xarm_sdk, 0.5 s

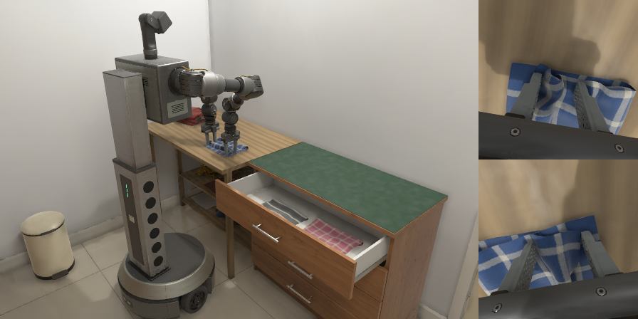R 464 -100 797, 0 0 -100, -99 11 0, 57. L 494 102 796, 2 0 -100, 99 -10 2, 41. Base. Camera -984 -1543 1670, 66 63 -41, 68 -73 -2
right.set_servo_cartesian([464.2, -100.0, 797.5, -180.0, 0.0, -96.1])
right.set_gripper_position(442)
left.set_servo_cartesian([494.2, 101.8, 796.3, 178.6, 0.0, 84.4])
left.set_gripper_position(320)
base.move(0.0, 0.0, 0.0)

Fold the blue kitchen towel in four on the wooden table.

right.set_servo_cartesian([464.4, -99.9, 797.1, -180.1, 0.0, -96.1])
left.set_servo_cartesian([485.8, 103.3, 794.1, 179.2, 0.1, 84.4])
left.set_gripper_position(420)
